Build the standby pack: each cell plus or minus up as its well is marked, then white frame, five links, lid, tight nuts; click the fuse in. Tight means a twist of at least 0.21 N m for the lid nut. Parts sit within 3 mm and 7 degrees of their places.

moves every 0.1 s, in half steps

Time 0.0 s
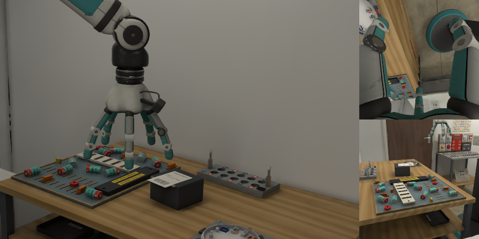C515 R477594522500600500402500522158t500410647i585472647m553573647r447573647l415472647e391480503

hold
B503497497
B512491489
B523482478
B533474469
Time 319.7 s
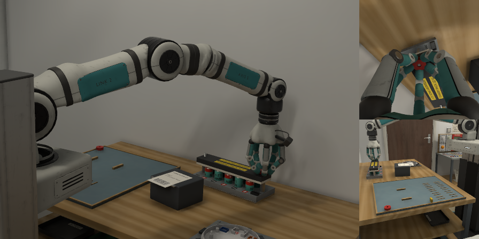C515 R571642628500600500416500554022t500482646i517493646m511515646r489516646l482494645e489552572

R497494500500606500500
R497494500500606500500r511482488
R499496498500606500500
R499494498502604499500
R499494498502604499500
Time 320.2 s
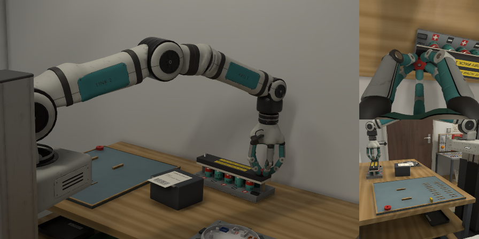C515 R571642628500600500500500600022t500482646i518493646m511515646r489516646l482494645e489551572

R499496498500606500500
R499494498500606500500
R499494498500606500500
R499494498500606500500i480509488r510482489
R499494498500604500500
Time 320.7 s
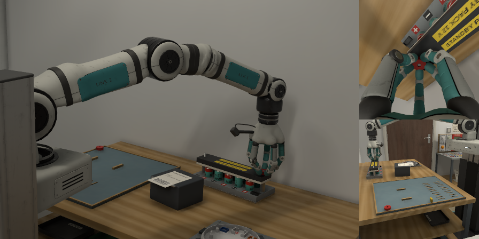C515 R571642628500600500584500554022t500482646i518493646m512515646r489516646l482494645e489552572

R499494498502604499500
R499494498502606499500
R499494498500606500500
R499494498500588500500i480510487r509481488
R499494498500566500500
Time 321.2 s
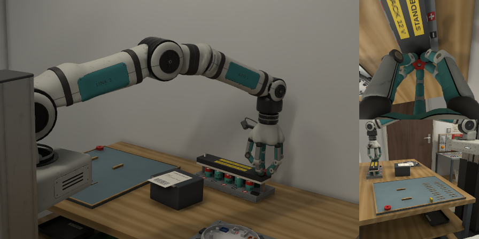C515 R571642628500600500593500463022t500481646i518493647m513514646r491517646l482496645e489551572

R499494498500554500500m486486489r507480489l518503490
R499494498500550500500
R499494498500550500500i480512486m484487488r506479488l518501490
R499494498502550499500
R499494498499550498500i482514488m482489489l520497490
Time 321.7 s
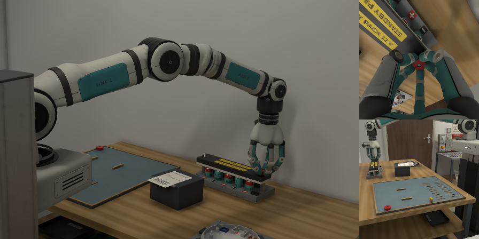C515 R571642628500600501565501424021t500482646i516491646m514512645r491517646l481499645e489551572

R498494497499550498500i483516488l521495490
R498494497500550500500i484516488m481490490r505478488l521494490
R498494497500550500500
R498494497500542500500i484518487m480491489r504477487l522493489
R498496497502528499500m479492488l522491488
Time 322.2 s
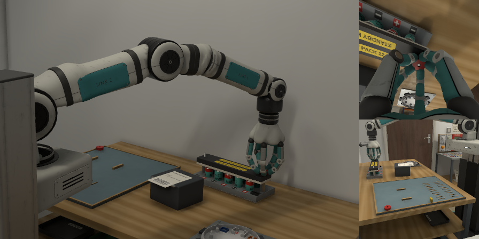C515 R571642628500600500528500404021t500482646i516491646m515511646r491517646l481499646e489552572

R498496497502520499500
R498494497500520500500i485519487m478493488r503477487l523490488
R498494497500520500500i485520488m477494489l523489489
R498496497500518500500
R496494498500520500500
